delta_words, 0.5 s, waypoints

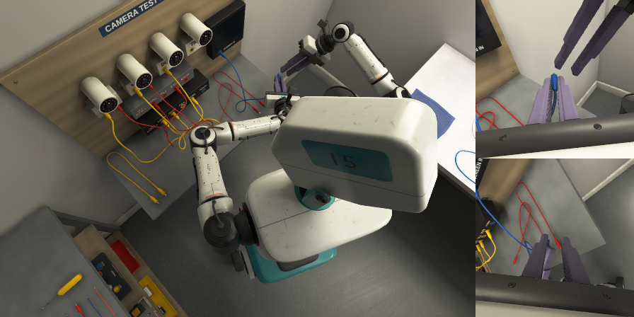R 239 880 712, -58 82 0, 82 58 -1, 26. L 208 898 680, 2 35 94, 100 1 -3, 11. Base. Camera 1038, 4 94 34, 100 -4 0

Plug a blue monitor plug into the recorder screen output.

R right 1 tipaway 0 L left 176 down 41 near 54 ccw 31 close 11 B500500500
